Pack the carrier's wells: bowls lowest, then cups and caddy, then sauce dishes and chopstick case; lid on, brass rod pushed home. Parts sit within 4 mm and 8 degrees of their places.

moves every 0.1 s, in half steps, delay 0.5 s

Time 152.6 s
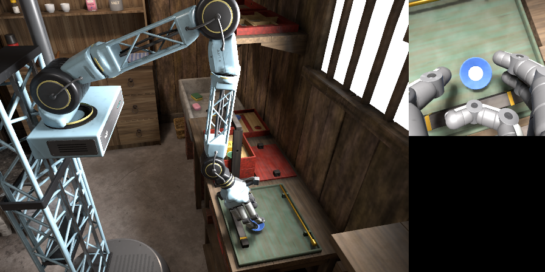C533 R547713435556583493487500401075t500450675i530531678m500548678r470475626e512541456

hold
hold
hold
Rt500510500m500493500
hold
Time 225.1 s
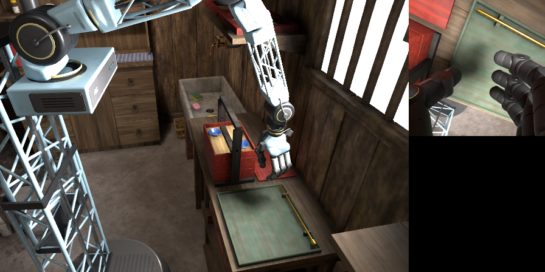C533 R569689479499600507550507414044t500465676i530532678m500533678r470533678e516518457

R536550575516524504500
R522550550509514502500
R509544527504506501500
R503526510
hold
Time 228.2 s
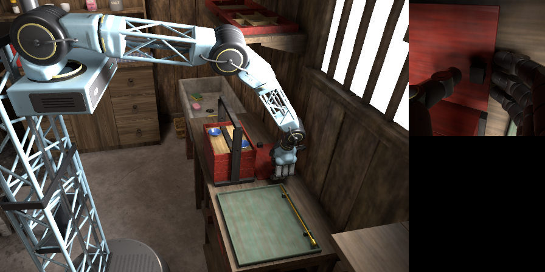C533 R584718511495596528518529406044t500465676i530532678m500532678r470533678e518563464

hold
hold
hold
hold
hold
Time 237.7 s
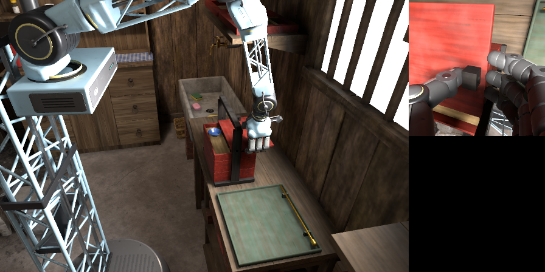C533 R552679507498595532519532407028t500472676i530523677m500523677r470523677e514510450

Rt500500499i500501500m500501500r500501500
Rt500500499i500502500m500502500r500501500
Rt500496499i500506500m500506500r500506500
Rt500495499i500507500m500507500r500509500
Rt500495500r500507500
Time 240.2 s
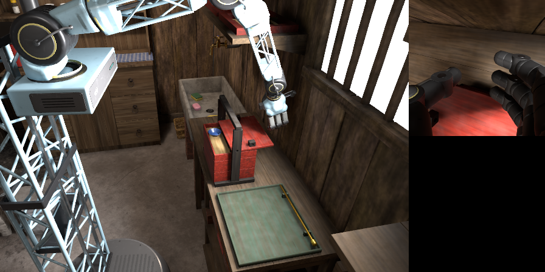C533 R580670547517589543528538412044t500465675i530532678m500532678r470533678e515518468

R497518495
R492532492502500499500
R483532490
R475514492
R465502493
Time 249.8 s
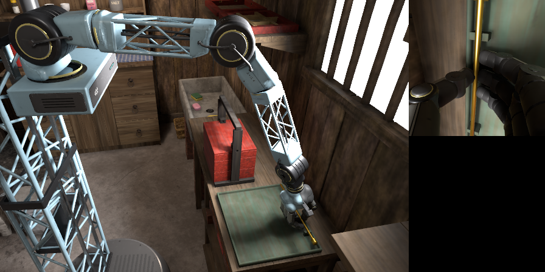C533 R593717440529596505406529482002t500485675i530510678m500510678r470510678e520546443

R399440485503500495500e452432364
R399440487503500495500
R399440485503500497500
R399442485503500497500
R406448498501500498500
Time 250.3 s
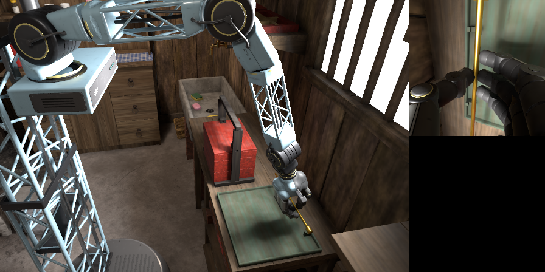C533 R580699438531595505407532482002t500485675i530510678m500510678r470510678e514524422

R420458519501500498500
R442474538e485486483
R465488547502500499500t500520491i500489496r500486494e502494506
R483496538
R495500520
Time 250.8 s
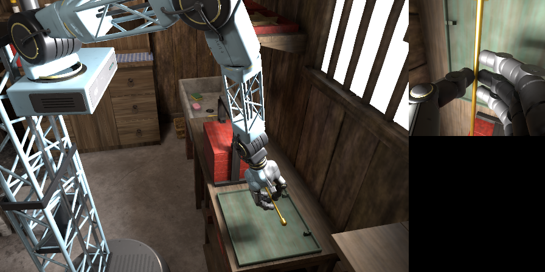C533 R555684434536593506408536483002t500485675i530510678m500510678r470510678e500511394

hold
hold
hold
R498498507500498500500
R495498514500496500500
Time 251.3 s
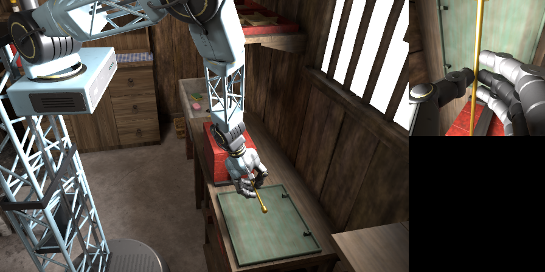C533 R544679443537593507409537483002t500485675i530511678m500510678r470509678e499509394

R494500518502494499500
R496500518
R496500516
R496498518
R496500518
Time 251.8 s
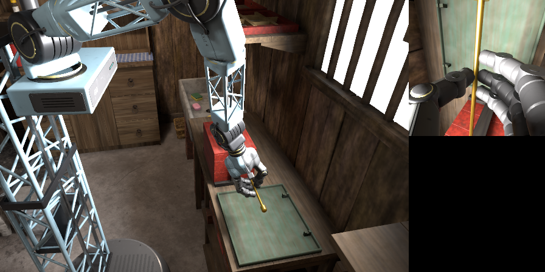C533 R544679443537593507409537482002t500485675i530511678m500510678r470509678e500509394

R498498515
R498498509
R499498504
hold
hold
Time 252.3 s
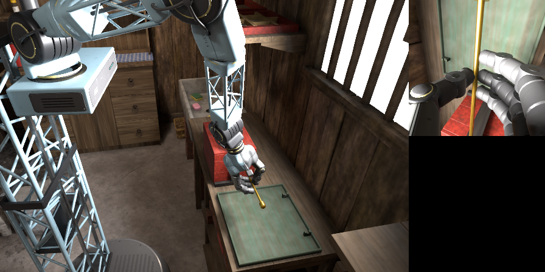C533 R543679448537593509409538481002t500485675i530511678m500510678r470509678e501510395

hold
R498498509
R496498518
R494498524
R494500524
R494500524
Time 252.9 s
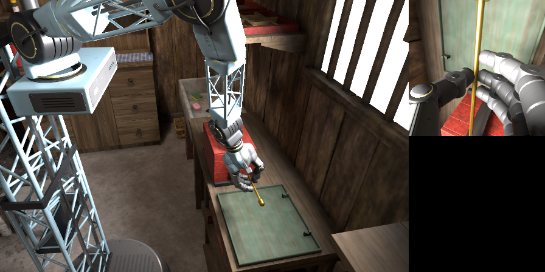C533 R543679449537593509409538481002t500485675i530511678m500510678r470509678e501510396

R495498526
R494498531
R493500537
R491500546
R490498554
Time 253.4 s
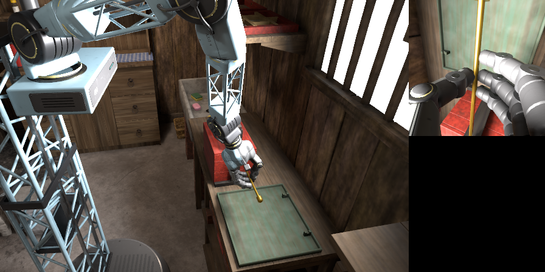C533 R542679455537593508409538481002t500485675i530511678m500510678r470509678e503511399

R487498561500498500500e519504549
R485500562
R486500564
R487498561
R489498553
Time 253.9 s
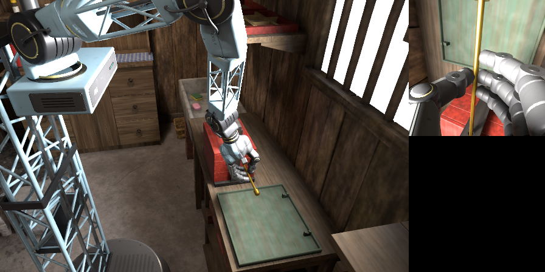C533 R540679465537593509409538481002t500485675i530511678m500510678r470509678e506513405

R491498544
R495500526
hold
hold
R499498498
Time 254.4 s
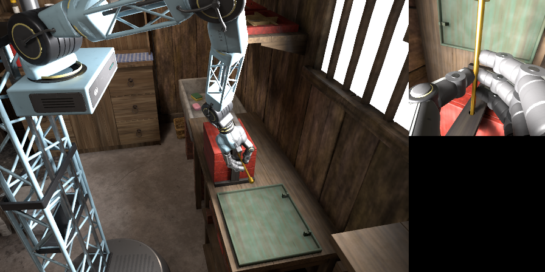C533 R537679480536593509409537480002t500485675i530511678m500510678r470509678e510514416

hold
Rt500490499i500506499m500506499r500506499
Rt500493497
Rt500493497
R500500500t500490499i500506499m500506499r500506499
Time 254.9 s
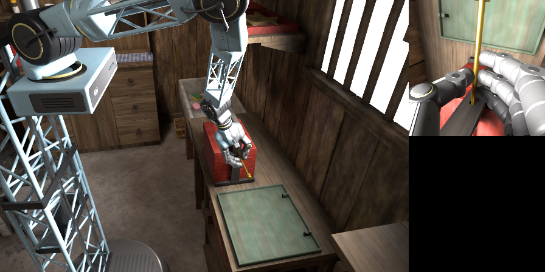C533 R536679483536593509409537480002t500485675i530511678m500510678r470509678e511515419

Rt500487502i500507500m500507500r500507500
Rt500490503i500508501m500508501r500508501
Ri500509501m500510502r500510502
Ri500509500m500510501r500510501
Ri500509501m500509501r500509501
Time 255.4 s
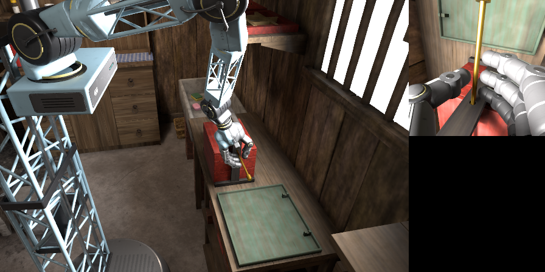C533 R536679483536593509409537480015t500477673i530517677m500516677r470515677e511515419

Ri500506500r500509500
Rr500509500
Rm500502500r500509500
Rr500510500
R501500498r500510500
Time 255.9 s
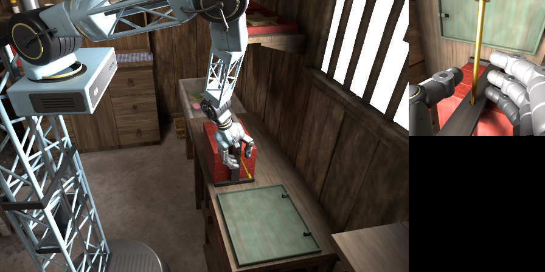C533 R536679483536593509409537480038t500467676i530529678m500529678r470528678e511515419

R503500487507498496500r500508500
R505500472514494492500
R507500455522490488500r500503500e464538373
R511500447527488485500e450542360
R511502447529486484500e438550353
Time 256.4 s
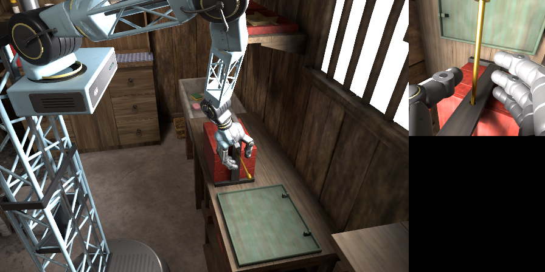C533 R536679483536593509409537480042t500467676i530532678m500533678r470541678e511515419

R507504448529486484500e428560354
R509502448527486485500e419564358
R508506450526488487500e413570368
R509508454524490488500e407578376
R508506459524490488500e398586382
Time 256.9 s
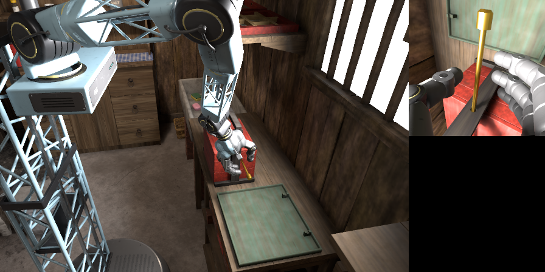C533 R539680474544586527415549481042t500467676i530532678m500533678r470546678e502523391

R506506461522490488500e387600387
R506508461522490488500e375614395
R507508465520492489500e375616411
R506506469516492490500e385606431
R505500480511494493500
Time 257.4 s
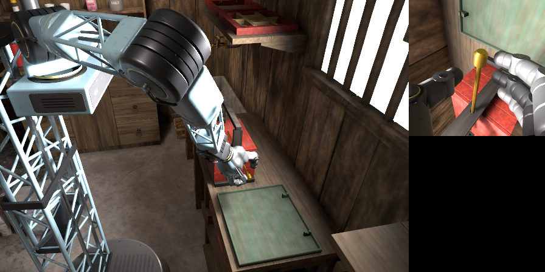C533 R541680463549573548423562484042t500467676i530532678m500533678r470546678e482540361

R501504489
hold
hold
hold
Rt500512500m500493501
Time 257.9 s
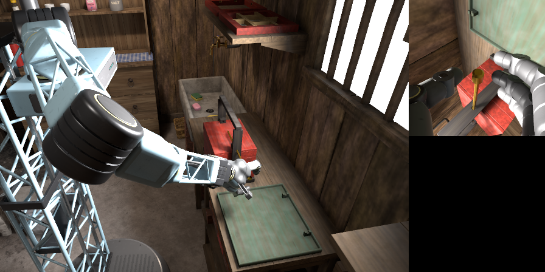C533 R543682455551561561429570489042t500467676i530532678m500533678r470546678e456563342

Rm500494501
Rt500512500m500493501
Rt500507500m500492500
Rt500504500m500491499
Rm500491499
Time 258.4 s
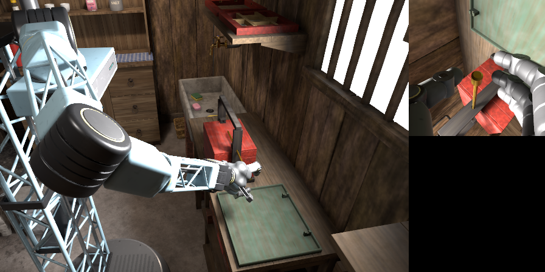C533 R543681455551560561430570489040t500469676i530532678m500532678r470546678e454564342

hold
Rt500501500m500496499
Rt500502500m500494499
Rt500503500m500492498
Rt500504499m500491497
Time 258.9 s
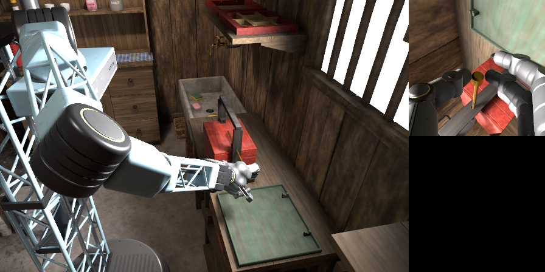C533 R543682455551560561430570489016t500480676i530532678m500520679r470546678e454564342

Rt500505499m500490497
Rt500506498m500490496
R497496503499502498500t500506497
R494492508496502499500
R490490517493504498500
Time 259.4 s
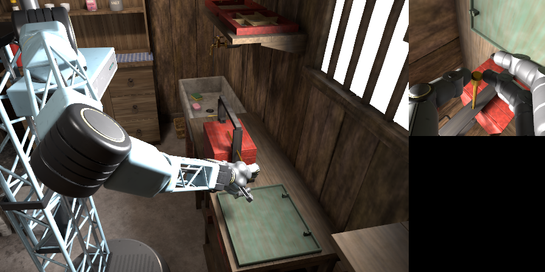C533 R543682455551560561430570489014t500480677i530532678m500517679r470546678e454564342

R490490532
R488494547498502499500
R489496551
R488500555
R488500557e549496535
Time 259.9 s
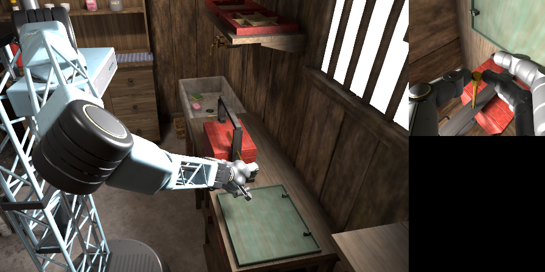C533 R542680456552561559430571488013t500481676i530532678m500517678r470546678e458560343

R490500554e549496537
R492498550e539498529
R493500535
R496500516
hold
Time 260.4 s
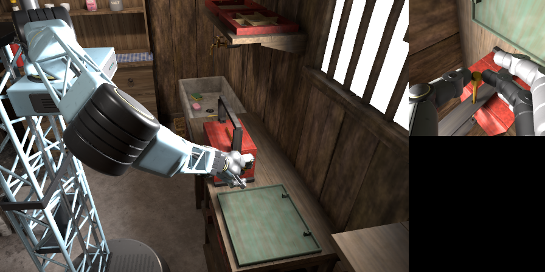C533 R539680468553562558430571488013t500481676i530532678m500517678r470546678e468559350

R500500500
hold
hold
hold
R502502499
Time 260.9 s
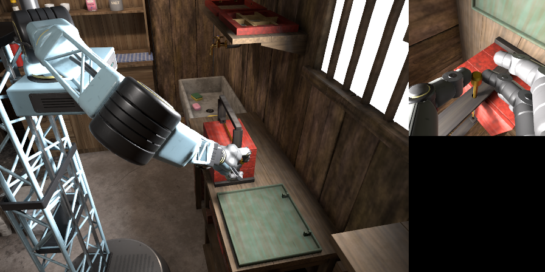C533 R538680476553562558431571488013t500481676i530532678m500517678r470546678e474559354

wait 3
R499500504
R500500508
R499500511
R499500511
R499500511
R499500511
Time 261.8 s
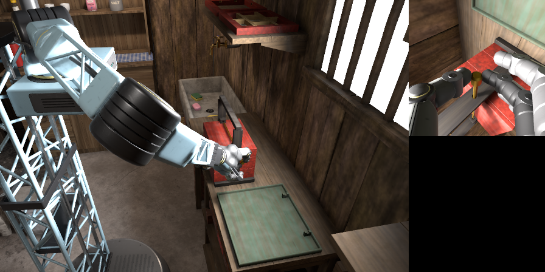C533 R538680476553562558431571488013t500480676i530532678m500517678r470546678e474559354

R499500511
R497500511
hold
hold
hold
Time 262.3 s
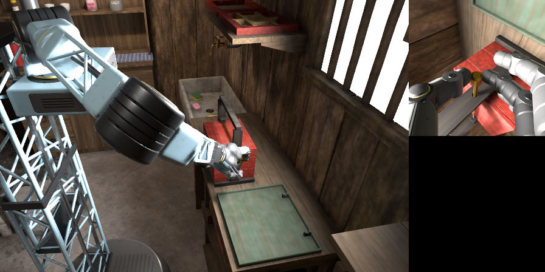C533 R538680478553562558431571488013t500480676i530532678m500517678r470546678e476559356

Rt500488500m500507500
Rt500490499m500506499
Rt500491498
R500500500t500490499m500507499
Rt500494501m500509501
Rt500497501m500509501
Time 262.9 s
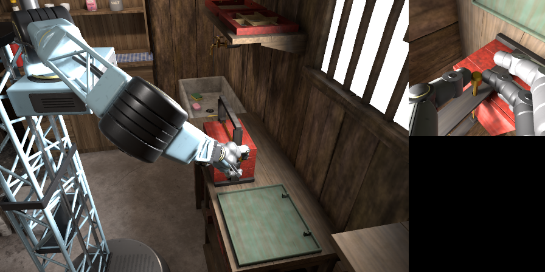C533 R537680480553562558431571488013t500480676i530532678m500517678r470546678e477559357

Rm500507501
hold
hold
R502500485498500507500
R502502470497500513500
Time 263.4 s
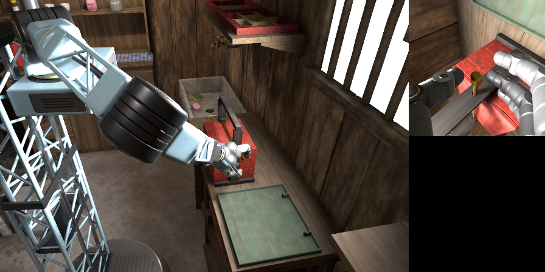C533 R537680480553562558430571488037t500467675i530532678m500527678r470546678e477559357

R493512465495500514500
R476522473497500511500
R470524489
R474520503
R482512517
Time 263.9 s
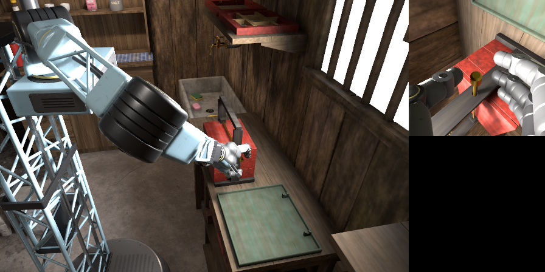C533 R537680478552564557429569488042t500467675i530532678m500532678r470546678e477556357

R489504530e522506521
R494500539t500500501e533500531
R492500541
R492500539t500500502
R491500536
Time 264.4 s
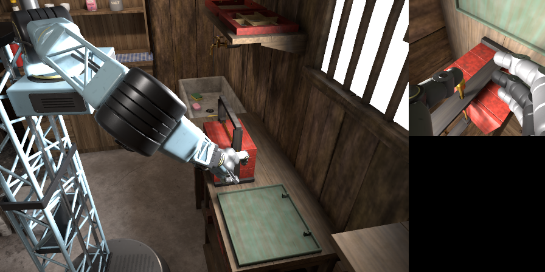C533 R532685474547568556424564487042t500467675i530532678m500532678r470546678e477557356

R495500528
R497500519t500500499
R499500511t500500498
Rt500499497
Rt500499497
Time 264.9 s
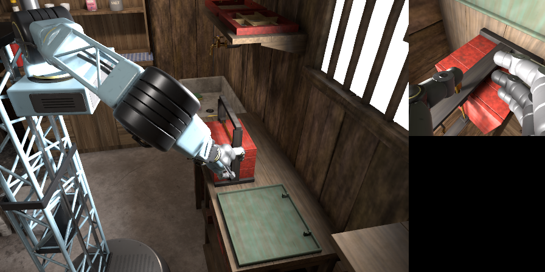C533 R530685483547568556424564487042t500467677i530532678m500532678r470546678e483558363

R499498502500498500500t500498498
Rt500498500
Rt500498502
Rt500499504
R502498493t500503504
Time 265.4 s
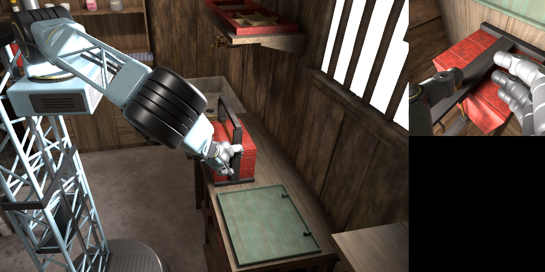C533 R529685487547568556424564487041t500468675i530532678m500532678r470546678e485558365

R504492476500500500500t500504504
R505478457
R499460442t500501500
R494448438t500498498e457438455
R485442444e457432462
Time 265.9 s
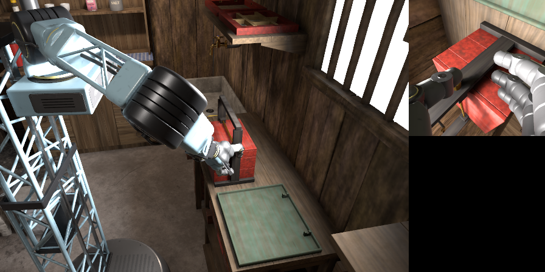C533 R529685487547568556424564487043t500466676i530532678m500532678r470546678e485558364

R484446455t500498498
R487456468
R492472479
R497486490
hold
